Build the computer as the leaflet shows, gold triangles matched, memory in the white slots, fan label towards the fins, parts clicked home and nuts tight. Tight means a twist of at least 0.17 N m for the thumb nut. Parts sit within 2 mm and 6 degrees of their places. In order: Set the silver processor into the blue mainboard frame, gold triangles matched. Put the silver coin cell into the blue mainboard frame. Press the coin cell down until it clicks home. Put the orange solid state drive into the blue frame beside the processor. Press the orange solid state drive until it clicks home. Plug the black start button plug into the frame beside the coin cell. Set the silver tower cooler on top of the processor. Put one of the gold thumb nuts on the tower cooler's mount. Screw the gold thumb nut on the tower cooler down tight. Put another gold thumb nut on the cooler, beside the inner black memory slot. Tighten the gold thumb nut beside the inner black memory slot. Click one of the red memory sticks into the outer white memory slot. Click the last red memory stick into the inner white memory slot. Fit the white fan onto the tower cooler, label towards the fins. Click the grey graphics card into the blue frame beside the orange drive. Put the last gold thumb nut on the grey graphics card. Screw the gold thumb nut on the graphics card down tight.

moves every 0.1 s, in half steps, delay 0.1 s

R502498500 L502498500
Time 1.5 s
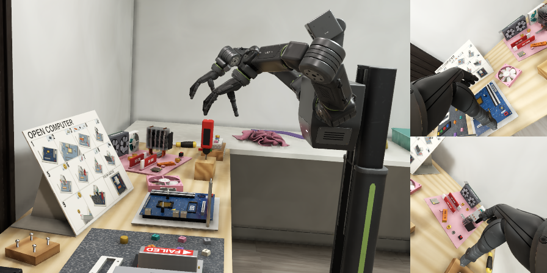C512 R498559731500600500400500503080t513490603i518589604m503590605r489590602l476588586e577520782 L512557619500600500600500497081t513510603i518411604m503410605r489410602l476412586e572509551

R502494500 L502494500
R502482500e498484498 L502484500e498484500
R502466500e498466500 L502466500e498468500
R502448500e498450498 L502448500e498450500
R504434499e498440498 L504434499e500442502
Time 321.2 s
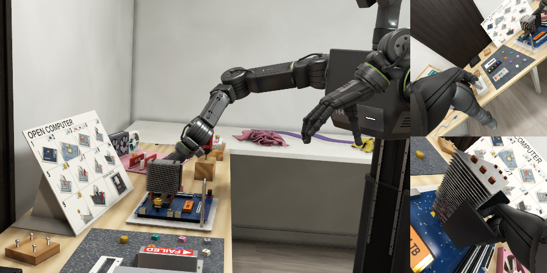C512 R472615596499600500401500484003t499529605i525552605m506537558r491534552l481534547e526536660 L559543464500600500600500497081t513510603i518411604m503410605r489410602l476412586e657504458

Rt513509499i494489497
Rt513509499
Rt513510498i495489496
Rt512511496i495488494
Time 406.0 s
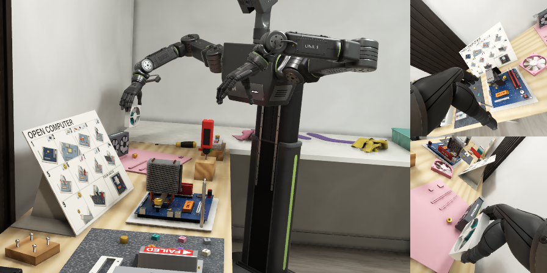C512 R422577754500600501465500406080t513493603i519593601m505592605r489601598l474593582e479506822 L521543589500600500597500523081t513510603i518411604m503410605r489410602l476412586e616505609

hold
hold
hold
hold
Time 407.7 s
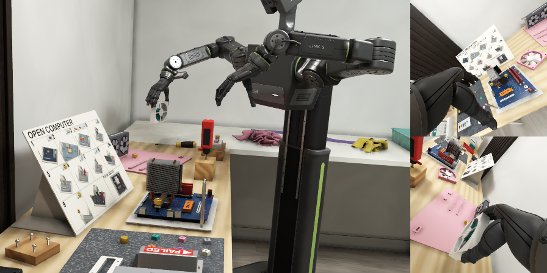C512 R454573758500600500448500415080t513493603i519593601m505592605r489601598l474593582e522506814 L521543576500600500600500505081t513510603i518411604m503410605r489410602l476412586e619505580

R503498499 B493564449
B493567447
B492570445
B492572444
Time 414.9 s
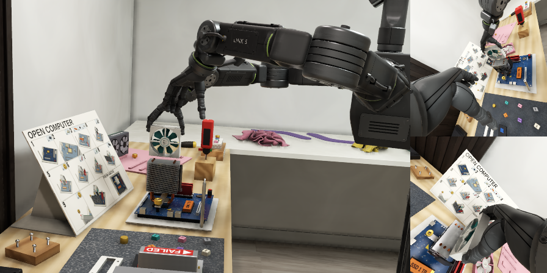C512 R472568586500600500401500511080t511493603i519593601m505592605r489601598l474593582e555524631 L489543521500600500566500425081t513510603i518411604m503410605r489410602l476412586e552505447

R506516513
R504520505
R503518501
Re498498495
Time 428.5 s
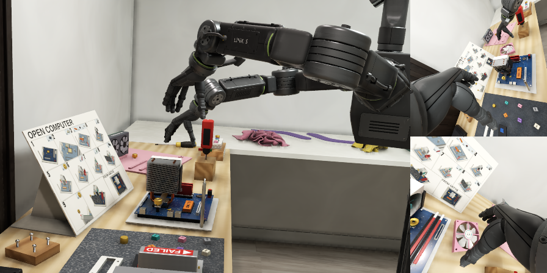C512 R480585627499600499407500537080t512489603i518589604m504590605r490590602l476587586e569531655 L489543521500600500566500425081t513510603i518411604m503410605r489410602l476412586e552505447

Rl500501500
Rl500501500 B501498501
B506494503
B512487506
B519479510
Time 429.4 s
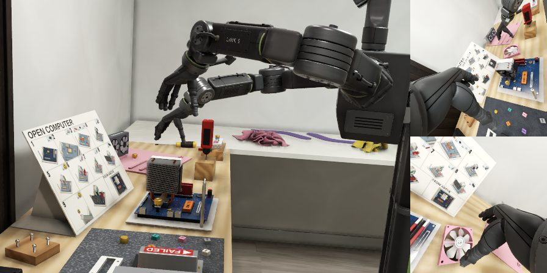C512 R470585637499600499405500532080t512489603i518589604m504590605r490590602l476587586e559532667 L483543532500600500570500429081t513510603i518411604m503410605r489410602l476412586e550504458

B543452523
B546449525
B547447526
B548446526
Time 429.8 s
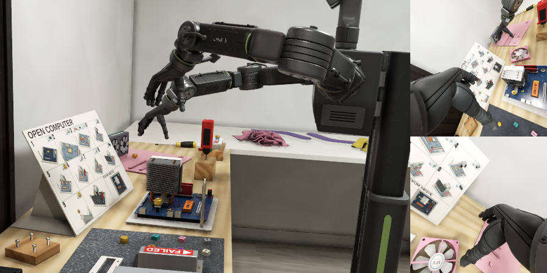C512 R453585650499600499403500526080t512489603i518589604m504590605r490590602l476587586e541532686 L474543546500600500575500433081t513510603i518411604m503410605r489410602l476412586e546505477

B548446526
B548448526
B546450525
B542453523
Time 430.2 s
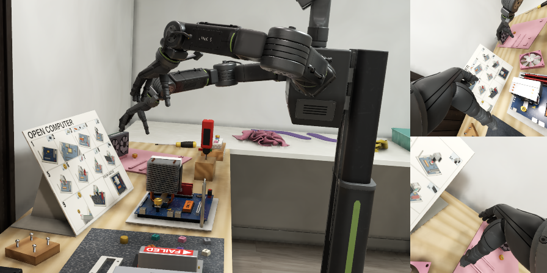C512 R434585664499600499402500518080t512489603i518589604m504590605r490590602l476587586e519531706 L462543562500600500579500439081t513510603i518411604m503410605r489410602l476412586e540505498

B538456521
B534461519
B529467516
B524474513
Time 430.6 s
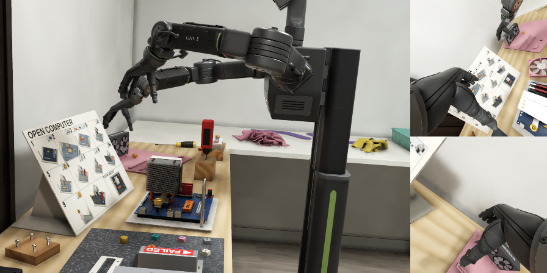C512 R418585674500600498401500512080t512489603i518589604m504590605r490590602l476587586e499531722 L453543574500600500583500444081t513510603i518411604m503410605r489410602l476412586e533505515

B517480509
B511487506
hold
hold
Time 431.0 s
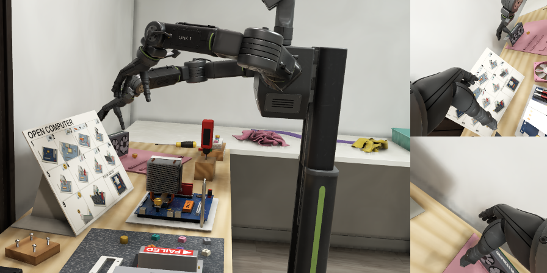C512 R411586678500600498401500510080t512489603i518589604m504590605r490590602l476587586e490531729 L448543579500600500584500446081t513510603i518411604m503410605r489410602l476412586e530505523

hold
hold
hold
hold
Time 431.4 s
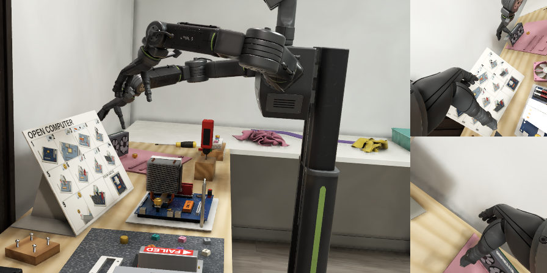C512 R412585677500600499401500510080t512489603i518589604m504590605r490590602l476587586e489531728 L449543578500600500584500446081t513510603i518411604m503410605r489410602l476412586e530505523

hold
hold
hold
R502498526500506500500t500510501i500495501m500494500r500494500l500496502
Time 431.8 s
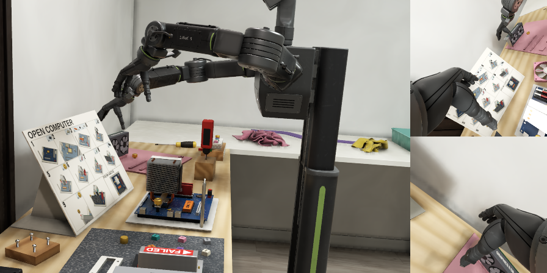C512 R411585677500600499401500510080t512489603i518589604m504590605r490590602l476587586e489531728 L448543578500600500584500446081t513510603i518411604m503410605r489410602l476412586e530505523

R498498555500510500500i500489501m500488500r500488500l500491504
R496500592500516500500t500509501i500488500m500487500r500488500l500490504
R494502620502520500500t500507500i500495500m500495500r500495500l500495502
R492506637502522500500t500506500i500496500m500495500r500495500e530500554
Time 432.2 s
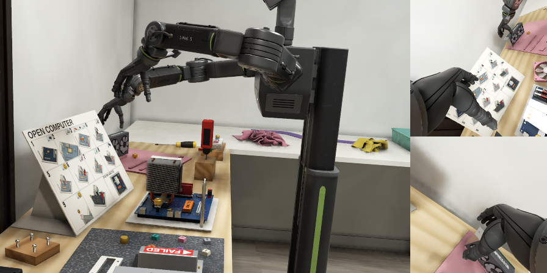C512 R411585685500600499401500516066t512499604i518577605m504578605r490579602l477575592e491532732 L448543578500600500584500446081t513510603i518411604m503410605r489410602l476412586e530505523

R493510643502524500500t501516500i500494500m500496500e528498550
R493518630500522500500t500502500i500498500m500498500r500498500e524502541
R495524612502520500500m500499500r500499500e521508529
R498532583502516500500i500502500e513512516
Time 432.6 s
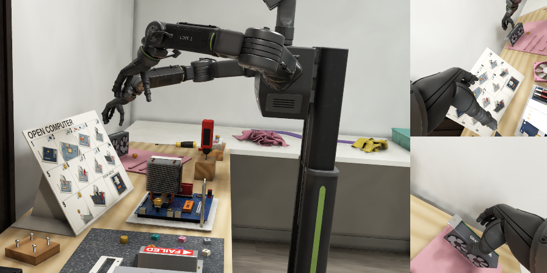C512 R409587707500600499404500528053t513508604i518574605m504575605r490576602l477575592e495531740 L448543578500600500584500446081t513510603i518411604m503410605r489410602l476412586e530505523

R500534555t500497500
R500526530500506500500
hold
hold
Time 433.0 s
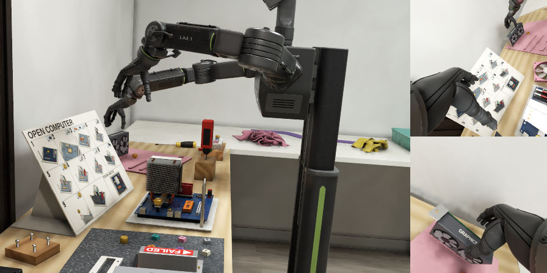C512 R409592715500600500406500533058t512504604i518575605m504575605r490575602l477575592e497533743 L448543578500600500584500446081t513510603i518411604m503410605r489410602l476412586e530505523

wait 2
R502498502
hold
R502506500
R502520500
R502538498
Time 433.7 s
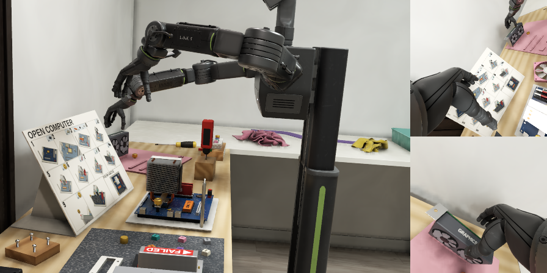C512 R408593716500600500406500533058t512504604i518575605m504575605r490575602l477575592e497534743 L448543578500600500584500446081t513510603i518411604m503410605r489410602l476412586e530505523

R502554498502502500500
R502558498
R502554500
R502542502500500502500
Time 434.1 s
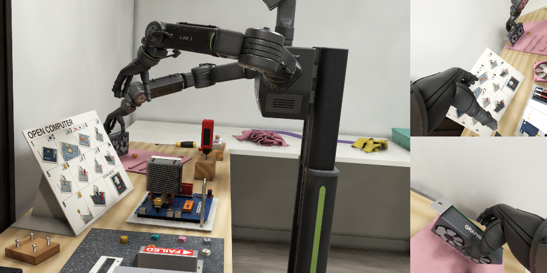C512 R408601715501600500406500534058t512504604i518575605m504575605r490575602l477575592e497537740 L448543578500600500584500446081t513510603i518411604m503410605r489410602l476412586e530505523

R502530502
R502518502
R502508500
hold
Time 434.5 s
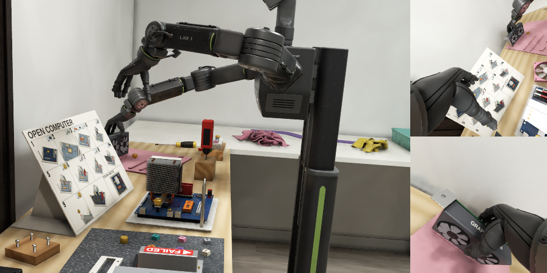C512 R408606716500600500406500534058t512504604i518575605m504575605r490575602l477575592e497540739 L448543578500600500584500446081t513510603i518411604m503410605r489410602l476412586e530505523

hold
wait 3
Rt500506500i500495500m500495500r500495500l500496500
Rl500496500
Ri500495500m500495500r500495500l500497500
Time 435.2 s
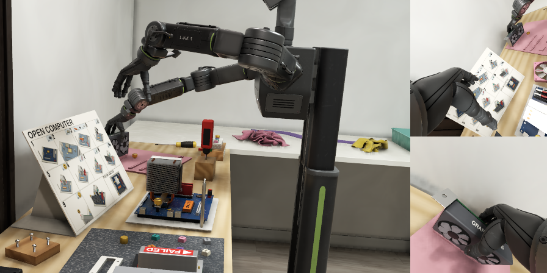C512 R408606715500600500406500534053t513506604i518573605m504572605r490573602l477572593e497541739 L448543578500600500584500446081t513510603i518411604m503410605r489410602l476412586e530505523

Rt500505500i500495500m500495500r500495500l499500499
Rt500505500i500495500m500495500r500495500l499502498
Ri500495500m500495500r500495500l499504498
Rt500504500i500495500m500495500r500495500l500507498
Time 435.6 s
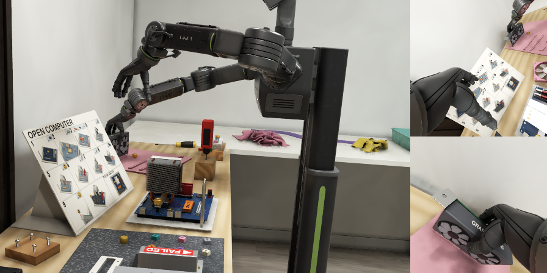C512 R408606715500600500406500534041t513512604i518566605m504566605r490567602l477569593e497541739 L448543578500600500584500446081t513510603i518411604m503410605r489410602l476412586e530505523

Rt500504500i500495500m500495500r500495500l500506499
Rt500504500i500495500m500495500r500495500
Rt500504500i500495500m499500500r500495500
Rt501509498i500495499m500498499r500499500l500499500
Rt503530491i499486496m500493498r500496499l500498501
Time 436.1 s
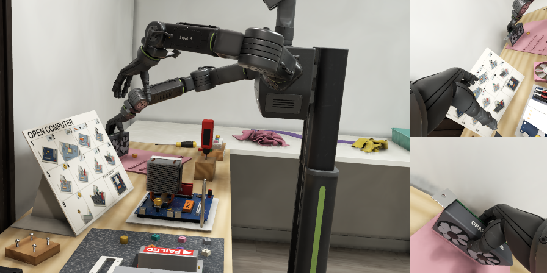C512 R408606715500600500406500534033t513515605i518561606m504562605r490561602l477576591e497541739 L448543578500600500584500446081t513510603i518411604m503410605r489410602l476412586e530505523

Rt506545477i499476491m501487495r500493498l500497501
Rt506548472i499473489m500485495r500492498l500497501
Rt506548472i500471488m500483494
Rt506547472i501470488r501492498
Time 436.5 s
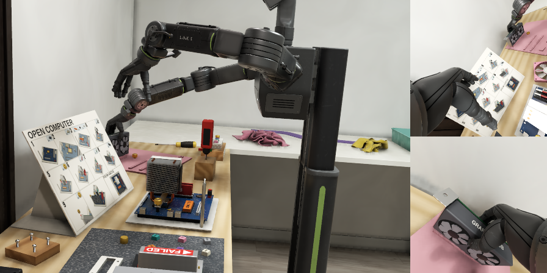C512 R408606715500600500406500534029t513519604i516561605m503561605r489561602l477573592e497541739 L448543578500600500584500446081t513510603i518411604m503410605r489410602l476412586e530505523

hold
Ri503469488
hold
hold
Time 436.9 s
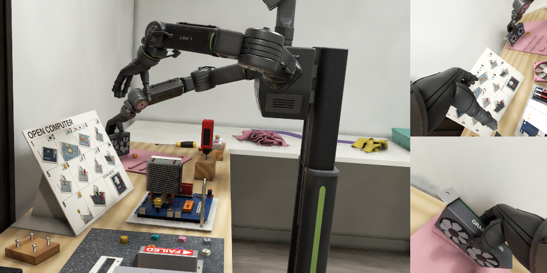C512 R408606716500600500406500534029t514520604i516561605m502561605r489560602l477572593e497541739 L448543578500600500584500446081t513510603i518411604m503410605r489410602l476412586e530505523

Rt506546472
Rt505546472
hold
Rt504546472
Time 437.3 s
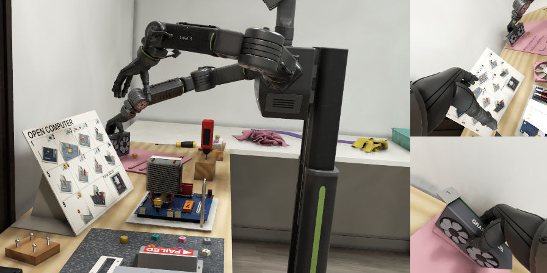C512 R408606715500600500406500534029t515520604i516562605m502561605r489560602l477572593e497541739 L448543578500600500584500446081t513510603i518411604m503410605r489410602l476412586e530505523

Rt503546472
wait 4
R504494501
R504488501
R502482502
R502476500
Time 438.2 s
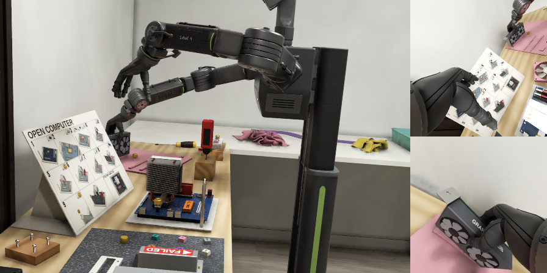C512 R408606715500600500406500534029t515520604i516562605m502561605r489560602l477572593e497540739 L448543578500600500584500446081t513510603i518411604m503410605r489410602l476412586e530505523

R502470500
R504464499e497478505
R504442499
R505420495
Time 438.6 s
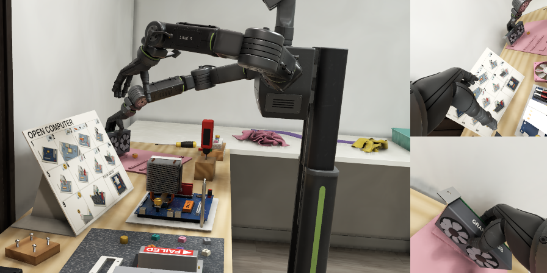C512 R408603715500600500406500534029t515520604i516562605m502561605r489560602l477572593e497539740 L448543578500600500584500446081t513510603i518411604m503410605r489410602l476412586e530505523

R510390484500498500500
R517366467500496500500
R528354445500494500500
R539356423500494498500e494438503
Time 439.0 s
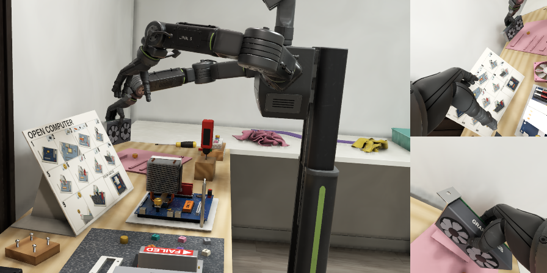C512 R409589713499600500406499533029t515520604i515562605m502561605r489560602l477572593e497532743 L448543578500600500584500446081t513510603i518411604m503410605r489410602l476412586e530505523

R550370402500492498500e487424492
R556388385500490498500e480408477 Le496502501
R562408373500490500500e479398465
R564426371500490500500e479392453
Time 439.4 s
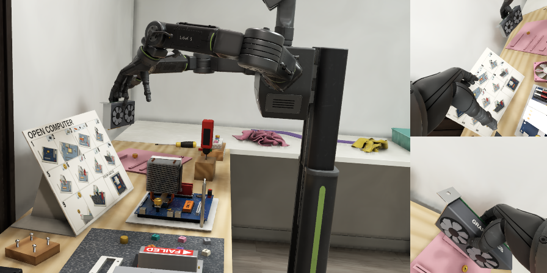C512 R415568700500600500405500530029t515520604i515562605m502561605r489560602l477572593e496521743 L448543578500600500584500446081t513510603i518411604m503410605r489410602l476412586e530505523

R561448382500490500500e480404446
R554464399500490498500e484416446
R539478434e490444459
Re494468475
